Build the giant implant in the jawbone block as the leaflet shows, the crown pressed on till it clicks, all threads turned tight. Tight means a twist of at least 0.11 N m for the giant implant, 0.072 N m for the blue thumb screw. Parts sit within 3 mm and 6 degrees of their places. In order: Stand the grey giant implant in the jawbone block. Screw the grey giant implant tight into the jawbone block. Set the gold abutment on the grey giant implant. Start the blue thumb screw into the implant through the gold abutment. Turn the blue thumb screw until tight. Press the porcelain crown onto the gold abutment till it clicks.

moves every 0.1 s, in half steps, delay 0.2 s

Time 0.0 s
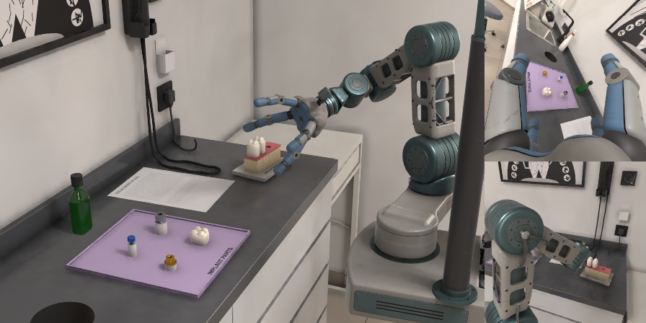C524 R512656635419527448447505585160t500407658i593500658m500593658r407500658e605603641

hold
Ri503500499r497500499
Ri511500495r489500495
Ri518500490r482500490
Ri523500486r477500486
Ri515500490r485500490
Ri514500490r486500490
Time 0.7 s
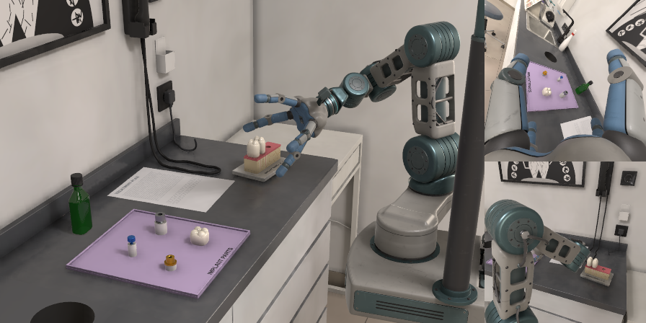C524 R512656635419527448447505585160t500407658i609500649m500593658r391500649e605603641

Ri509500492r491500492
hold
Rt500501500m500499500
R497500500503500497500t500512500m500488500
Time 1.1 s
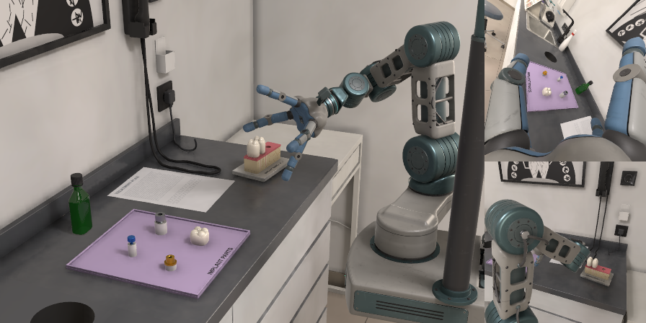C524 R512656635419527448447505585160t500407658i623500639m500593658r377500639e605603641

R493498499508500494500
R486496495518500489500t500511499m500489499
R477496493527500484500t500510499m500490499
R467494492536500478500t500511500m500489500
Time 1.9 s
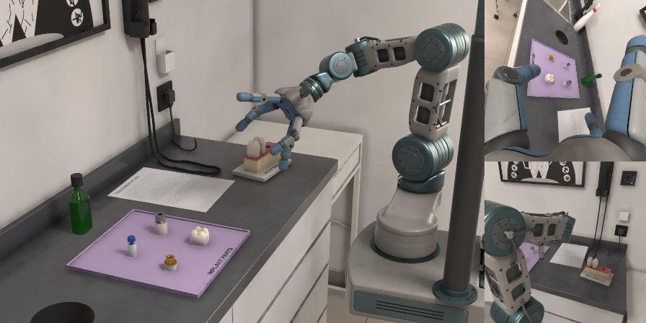C524 R503656633430560462445487582116t500434657i624500638m500569658r376500638e608603632

R443496489548492471500t500512500m500488500
R438498488548490471500t500512500m500488500
R434500486547486469500t500512500m500488500
R427506483545482471500t500505500m500488500
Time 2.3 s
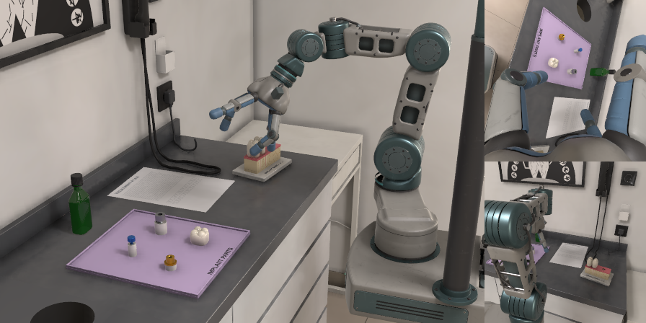C524 R492655632447583483436473572087t500449657i624500638m500555658r376500638e597603637

R420510482545478471500t500505500m500495500
R414518479538474475500m500495500
R410526478530468481500t500505499i499500501m500494499r501500501
R407534484521466486500t500511497i497500503m500484496r503500503
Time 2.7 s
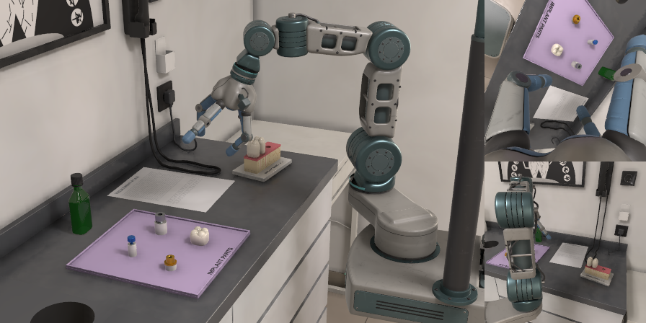C524 R476657628466594503420469551070t500457657i624500638m500545658r376500638e569602635

R407542486514466488500t500499500i500500499m500499500r500500499
R412554488506468481500t500497501i501500499r499500499
R419564489503468473500
R432574492498474469500e372554490
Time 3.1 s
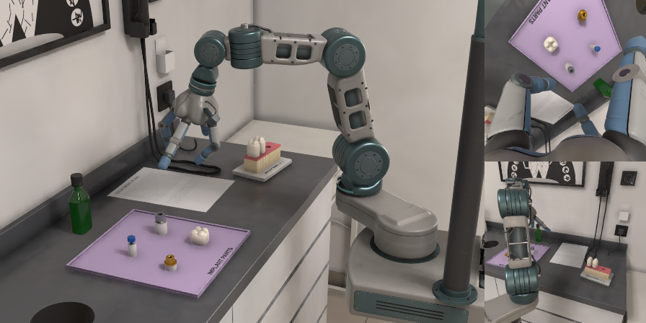C524 R457665624476597505407476527061t500459657i623500639m500539657r376500639e544606628

R446582494497480470500t500499500
R466578499496486478500
R479568497496492486500
R490550499498496493500
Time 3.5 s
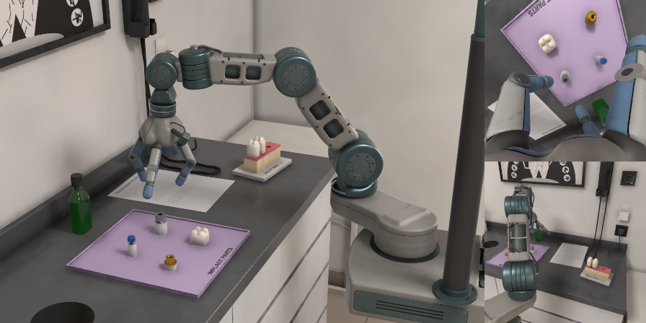C524 R446681623497600501401497512066t500458657i624500638m500542658r376500638e520617626

R497534500
R500520500
R500510500
R499504501
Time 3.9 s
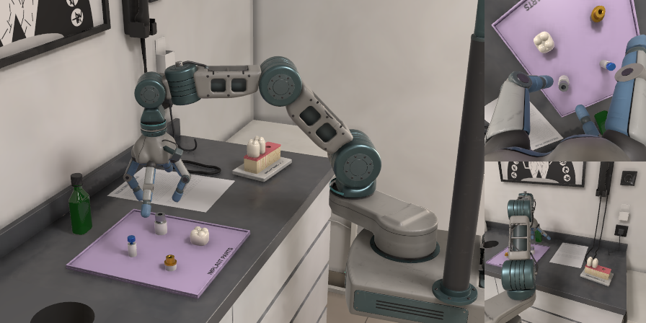C524 R445689623500600500401500510066t500457657i624500638m500542658r376500638e517620626

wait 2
Rt500501500m500499500
R501502501t500505500m500495500
R501506501
R500510503t500505500m500495500
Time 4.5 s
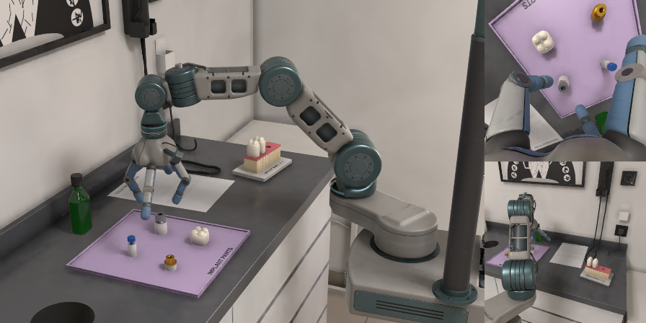C524 R445690623500600500401500511065t500458657i624500638m500542658r376500638e517620627

R500514503t500504500m500495500
R500518506t500504500m500495500
R500520506t500504500m500495500
R502522504t500504500m500495500
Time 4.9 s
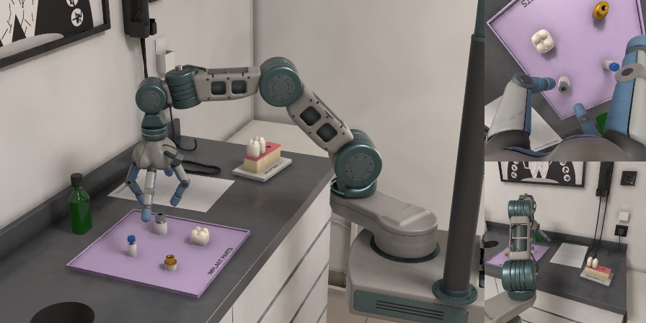C524 R445692623500600500401500511052t500464657i624500638m500536657r376500638e517620627

R500524503t500504500m500495500
R500524503t500504500m500495500
R501522501t500504500m500495500
R500518500t500504500m500495500
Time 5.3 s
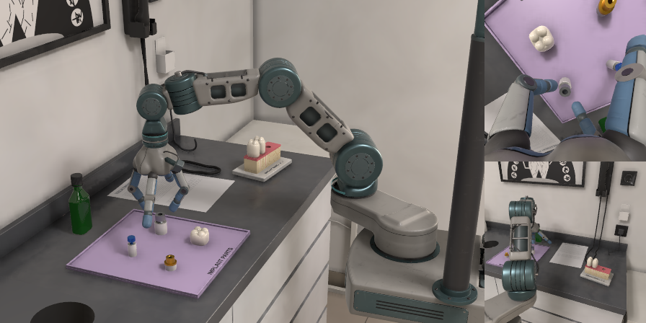C524 R445697624500600500401500511042t500469657i624500638m500530657r376500638e516621628

R500516500t500504500m500495500
R500512500t500504500m500495500
R500508500t500504500m500495500
Rt500504500m500495500
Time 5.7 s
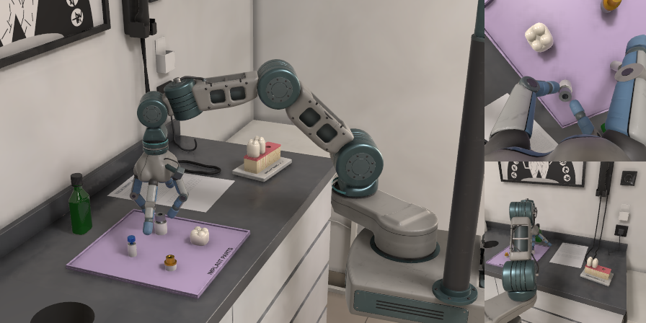C524 R445701624500600500401500511031t500474657i624500638m500524657r376500638e516622628

Rt500504500m500495500
Rt500505500m500495500
Rt500505500m500499500
Rt500502499i499500501m500495498r501500501
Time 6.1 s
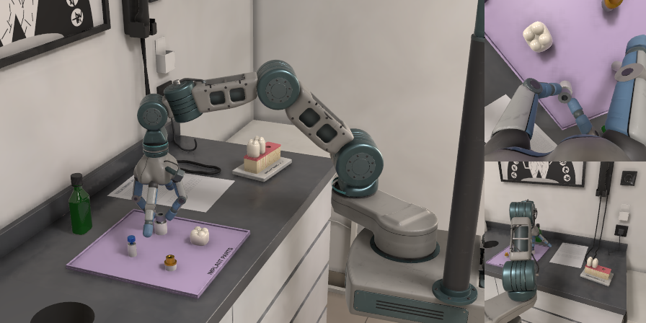C524 R445702624500600500401500511021t500479657i624500638m500519658r376500638e516622628

Rt500504497i496500503m500490495r504500503
Rt500506496i493500506m500485492r507500506
Ri493500506m500487493r507500506
Rt500508497i493500505r507500505
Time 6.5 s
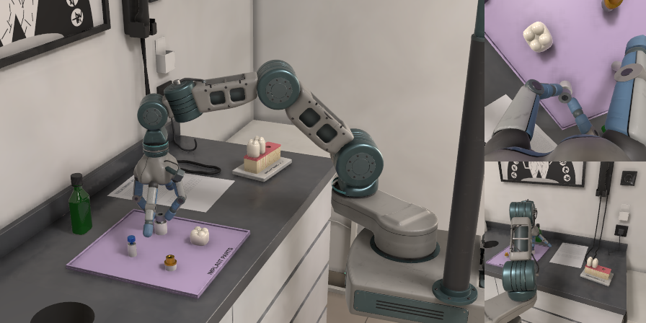C524 R445702624500600500401500511019t500480657i622500640m500518658r378500640e516622628

Rt500507497i502500498r498500498
Ri502500498r498500498
Ri505500496r495500496
Ri504500496r495500496
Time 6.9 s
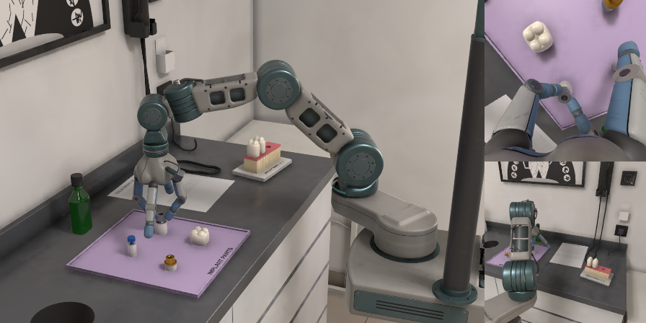C524 R445702624500600500401500511018t500480657i617500644m500517657r383500644e516622628

Ri504500496
Ri504500496
hold
hold
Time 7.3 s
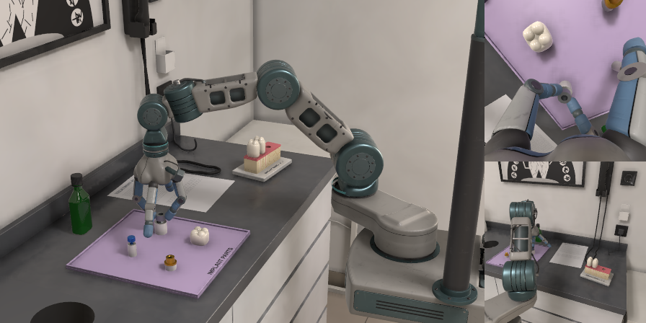C524 R445702624500600500401500511018t500480657i622500639m500517657r378500640e516622628

hold
hold
R500488500
R501474501
R501454501
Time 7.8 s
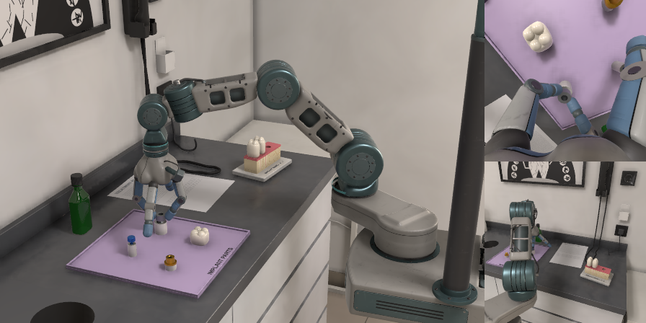C524 R445701624500600500401500511018t500480657i623500638m500517657r377500639e516622628

R502436504
R514420518503498511500
R529414540507494522500
R550422567510492531500
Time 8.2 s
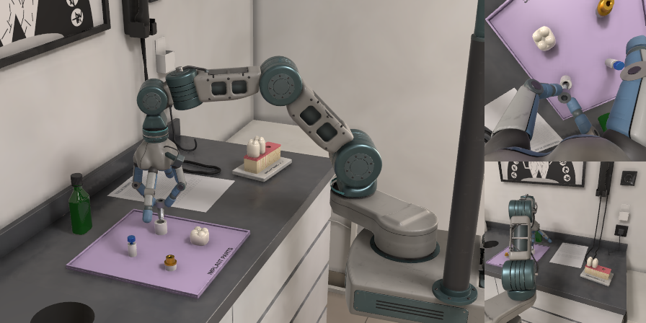C524 R446689626497600501401497510018t500480657i623500638m500517657r377500639e520618628

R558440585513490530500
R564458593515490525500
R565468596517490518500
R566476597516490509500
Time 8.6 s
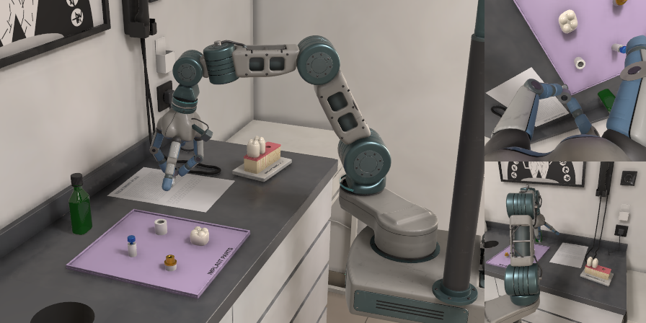C524 R457675642476597509403475502018t500480657i623500638m500517657r377500639e544607634

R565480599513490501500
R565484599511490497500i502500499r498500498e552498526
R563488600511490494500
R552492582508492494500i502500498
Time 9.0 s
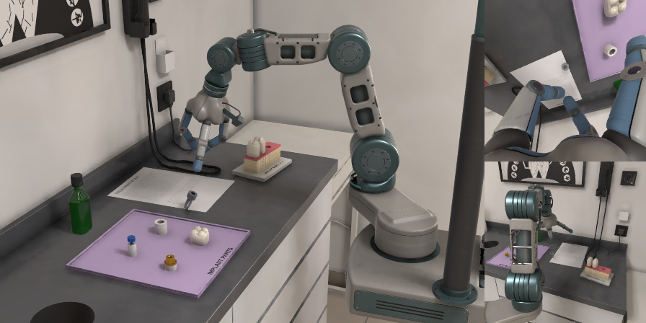C524 R470671663471594516404472492001t500486654i624500637m500507651r377500639e559605639

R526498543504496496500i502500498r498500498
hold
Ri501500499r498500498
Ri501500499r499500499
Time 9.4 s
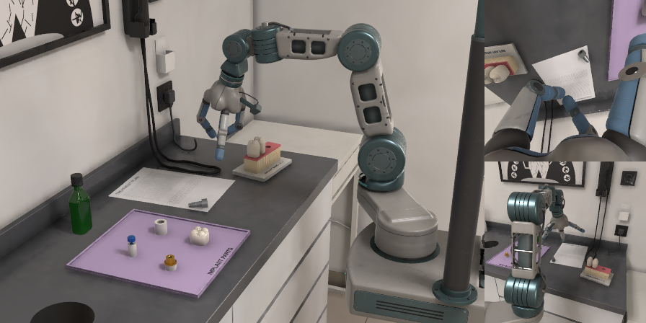C524 R477670674473595518404475487000t500487654i627500635m500506651r375500637e563604642

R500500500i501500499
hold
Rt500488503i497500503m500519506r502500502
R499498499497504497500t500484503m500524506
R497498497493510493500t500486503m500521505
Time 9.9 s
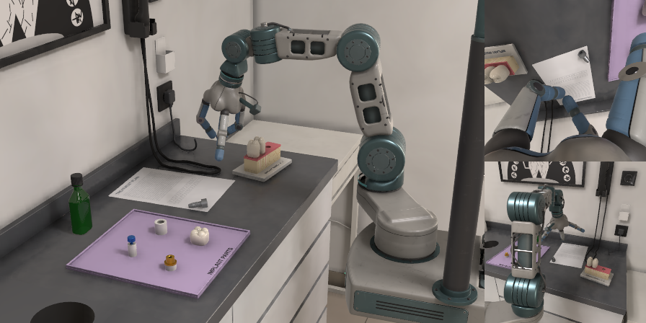C524 R477670674473595518404476487001t500486654i628500634m500506651r374500636e563604642

R494498495484520488500
R493496493481528485500i499500501
R492496490479538484500
R489498488479548484500
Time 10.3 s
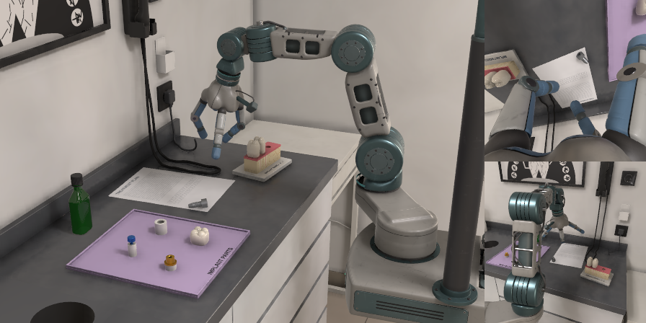C524 R477669673481597513402481499039t500471658i625500637m500529657r376500638e556606643

R489500485484554491500
R489502485490556496500
R492504482494558500500
R489508482496558502500
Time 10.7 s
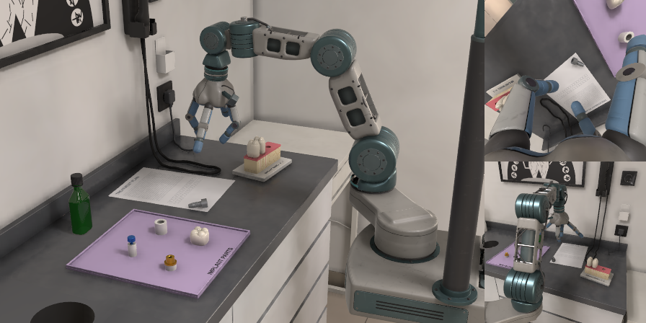C524 R475669670492600505407491535040t500471658i624500638m500530657r376500638e548608644

R489512482495558503500
R491516484495558503500
R493522483495558503500e499508504
R490530481496558502500
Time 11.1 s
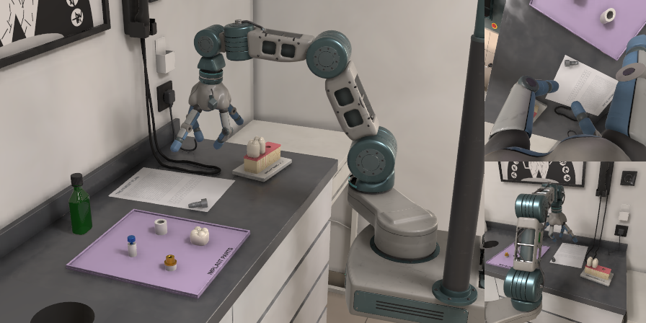C524 R473671666493600504430492571040t500471658i624500638m500530657r376500638e546609643

R491542484496558499500
R489554485493556496500
R491574486493552493500
R494586489494544495500
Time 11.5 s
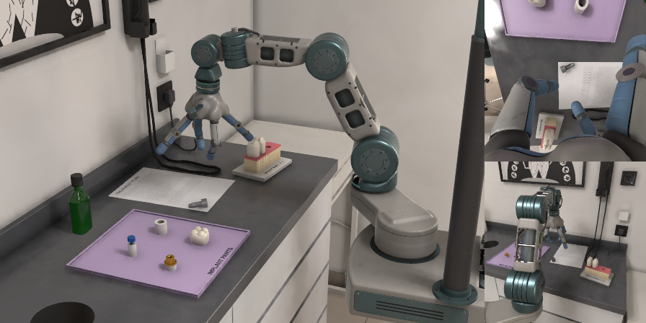C524 R471678663495600504465495594040t500471658i624500638m500530657r376500638e543611644

R495580490496528496500
R498562496497514497500
R500544500499506499500
R500530500
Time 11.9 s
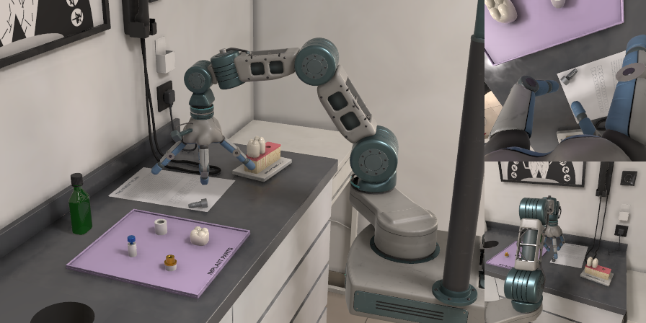C524 R470695660500600500492500600040t500471658i624500638m500530657r376500638e538614645

R500516500
R500508500
hold
hold
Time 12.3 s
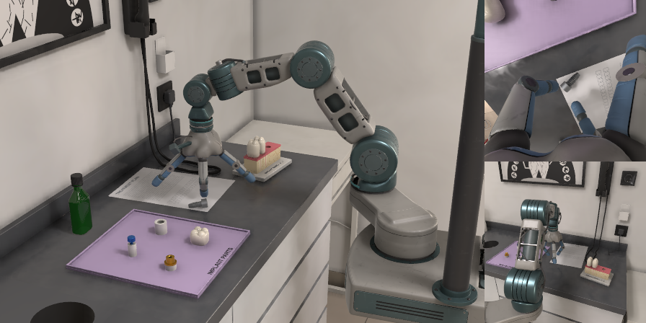C524 R470701660500600500493500600040t500471658i624500638m500530657r376500638e537615645

hold
R500504500
R500510500
R500516500
R500520503
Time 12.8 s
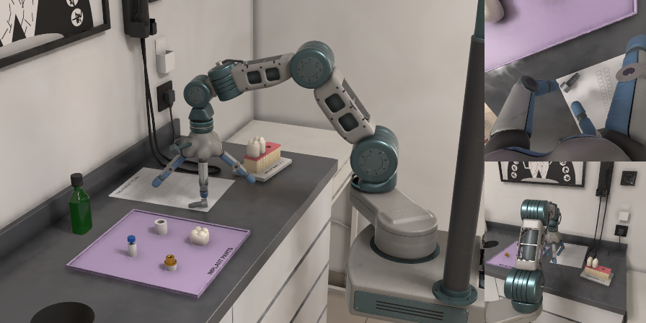C524 R470701660500600500493500600040t500471658i624500638m500530657r376500638e537615645

R500526503
R500528503
R500528500e497514506
R501524499
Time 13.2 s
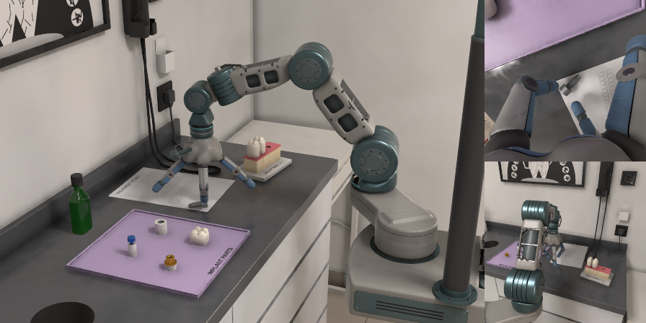C524 R470706661500600500493500600040t500471658i624500638m500530657r376500638e536617646

R500518500
R499512499
R499506499
hold
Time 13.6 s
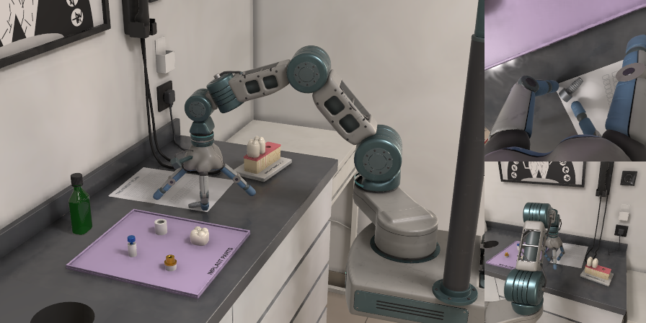C524 R470711661500600500493500600040t500471658i624500638m500530657r376500638e535619647

hold
R500500500500498500500t500505500m500495500
hold
Rt500506500
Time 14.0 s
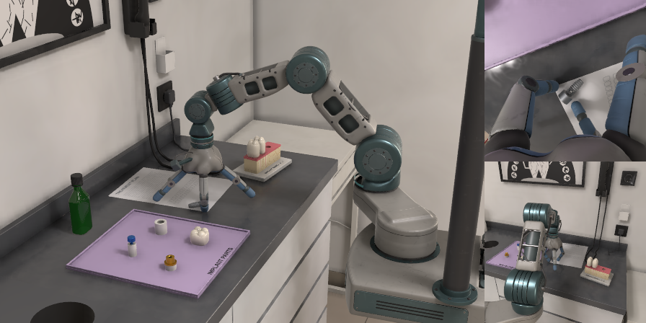C524 R470711661500600500493500600040t500471658i624500638m500529657r376500638e535619647

Rt500506500m500495500
Rt500506500m500495500
Rt500506500m500495500
Rt500506500m500495500
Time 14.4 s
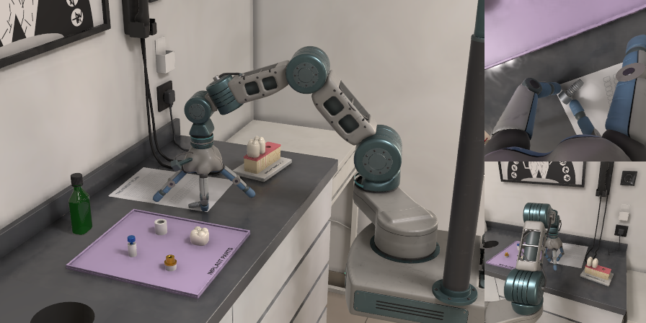C524 R470711661500600500492500600026t500478658i624500638m500524657r376500638e535619647

Rt500501500m500499500
Rt500500499i502500498r498500498
Rm500499499
hold
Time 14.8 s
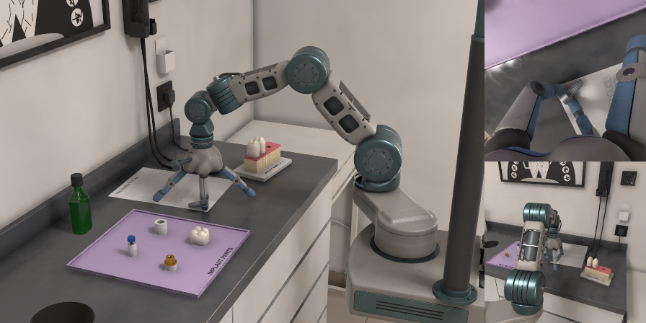C524 R470711661500600500492500600021t500482658i624500638m500521658r376500638e535619647

Ri502500498
hold
hold
hold
hold
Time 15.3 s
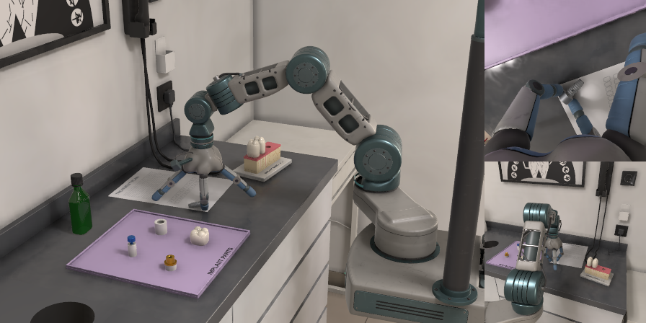C524 R470711661500600500492500600021t500481658i627500635m500521658r374500636e535619647

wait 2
Rt500503499i496500504m500495498r503500503
Rt500506497i494500506m500491496r504500504
Rt500508496i494500506m500487494r506500506
Ri494500506r507500506
Ri493500506r507500506
Ri493500506r507500505
Ri492500506r507500505
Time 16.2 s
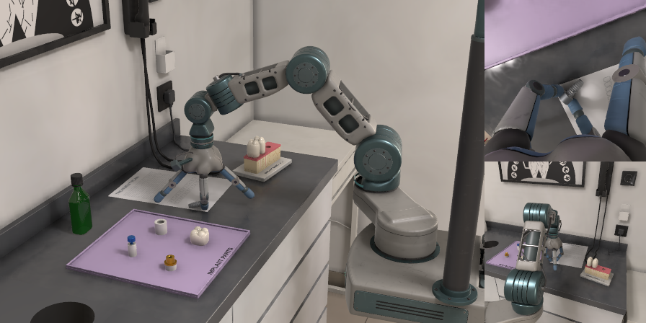C524 R470711661500600500492500600018t500483657i620500642m500520657r381500642e535619647

Ri502500498r498500498
Ri502500499r496500497
Ri502500498
Ri502500498r496500497
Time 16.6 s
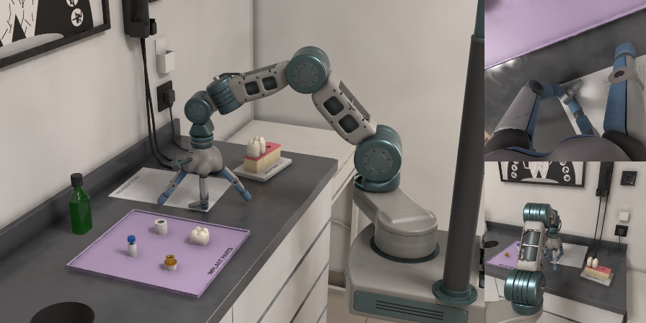C524 R470711661500600500492500600018t500483657i615500646m500520657r385500645e535619647

hold
Rr498500498
hold
hold
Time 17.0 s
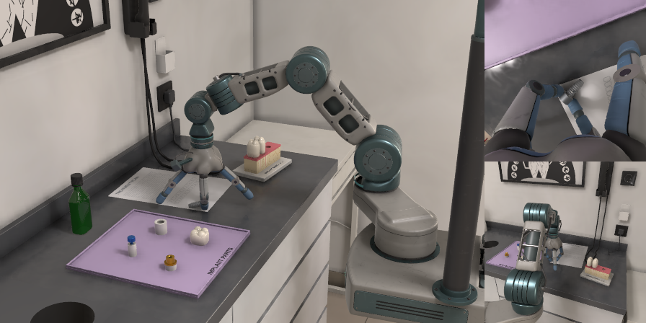C524 R470711661500600500492500600018t500483657i617500643m500520657r380500642e535619647

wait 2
R500488500
R500474500
R500454503501500501500
R503438505502496504500
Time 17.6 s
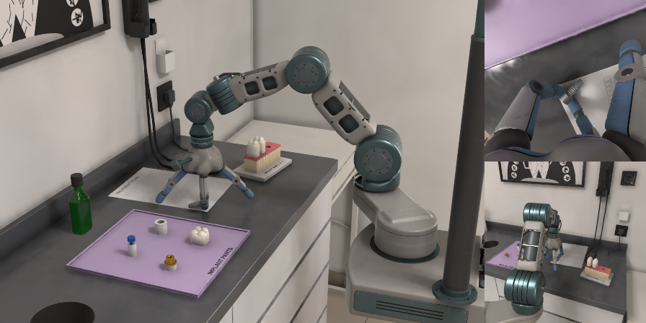C524 R470710661500600500492500600018t500483657i618500643m500520657r380500641e536618646

R506420514505488510500
R511412526511478515500
R515416540517466518500
R518424551521456519500
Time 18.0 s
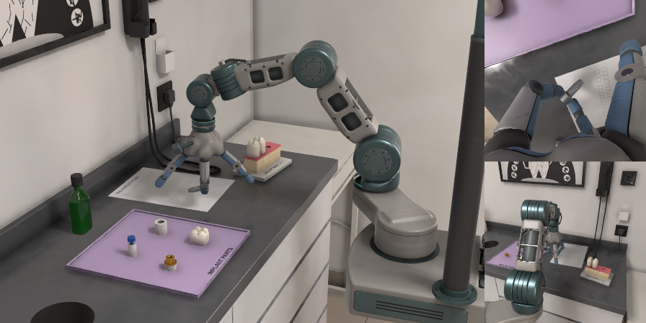C524 R470696663495600503487497599018t500483657i618500643m500520657r380500641e544612645

R519438560525452517500
R522448563526450513500
R522458565526448504500
R522466568524446497500
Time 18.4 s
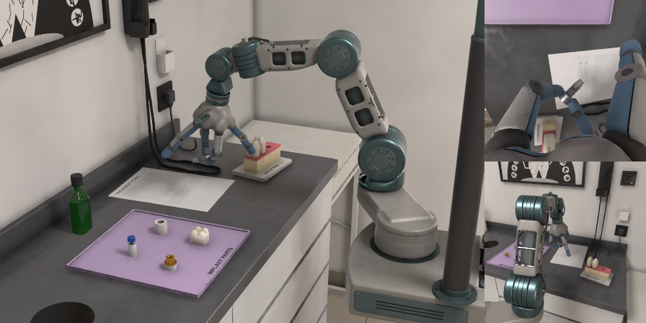C524 R474681674479597514458478588018t500483657i618500643m500520657r380500641e557607645

R524474570524446492500
R522478568522446488500
R525482568519446485500
R525486568518446483500
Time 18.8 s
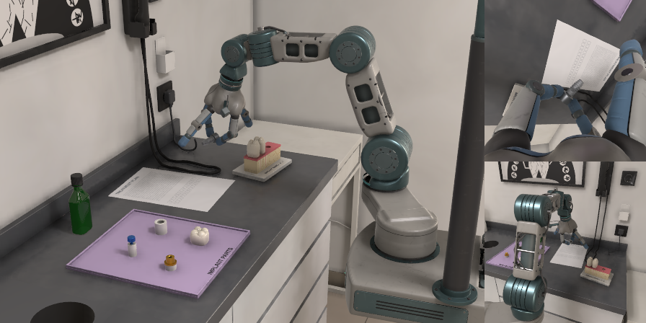C524 R478674689474594521428467560018t500483657i618500643m500520657r380500641e561607647

R528490568518446483500
R526494567518446483500
R526498567518446483500
R529500566518446483500
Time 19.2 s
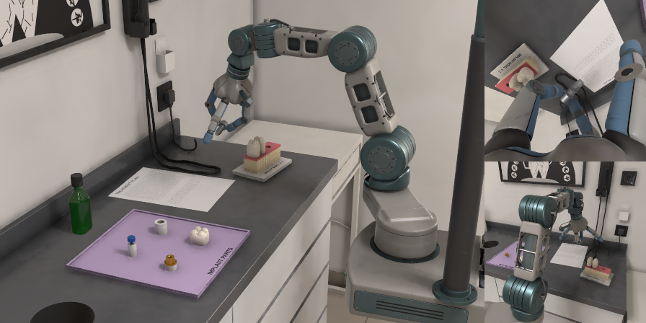C524 R484671703477594523407471523018t500483657i618500643m500520657r380500641e561608652

R530504565518446483500e503514527
R529506564518446483500e504514528
R530512565516446485500
R530514565516446488500
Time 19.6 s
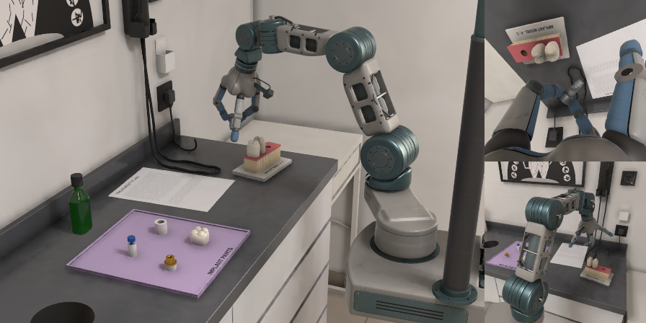C524 R490671717478594526403483482018t500483657i618500643m500520657r380500641e561610657

R532520563516446491500
R533526562517444496500
R534538560516444501500
R534548558514446505500
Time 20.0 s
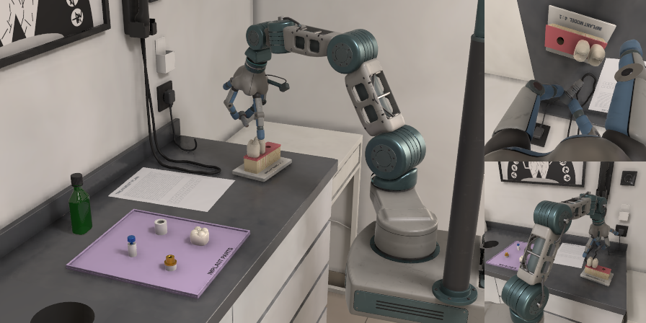C524 R496675731476593527417495444018t500483657i618500643m500520657r380500641e565612664

R525552544512456508500
R517550529509470508500
R509540514506484505500
R505528507503494503500
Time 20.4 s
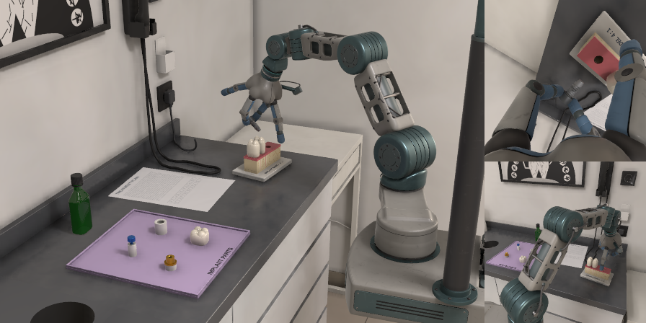C524 R502685742464590526442500419018t500483657i618500643m500520657r380500641e572616671

R499516501500498503500
R500508500
R501504501
hold
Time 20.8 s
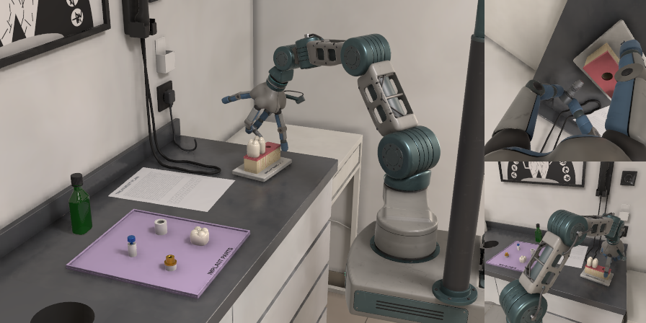C524 R503690743460588525446500416018t500483657i618500643m500520657r380500641e573617672

hold
hold
hold
R501508501
R503516503
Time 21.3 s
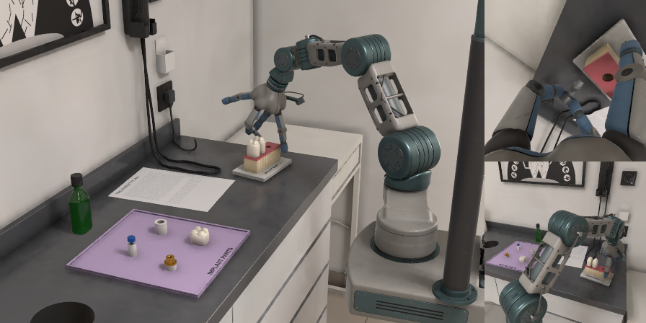C524 R503690743460588525446500416018t500483657i618500643m500520657r380500641e572617672

R504522501
R504520498
R507516495
R508510494
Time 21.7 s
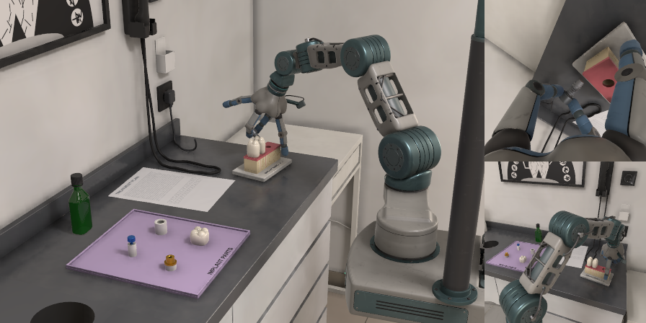C524 R504695743460588525446500416018t500483657i618500643m500520657r380500641e572618673

R510500492498500496500
R508492494497500495500
R507488495494500489500
R507490495489500485500
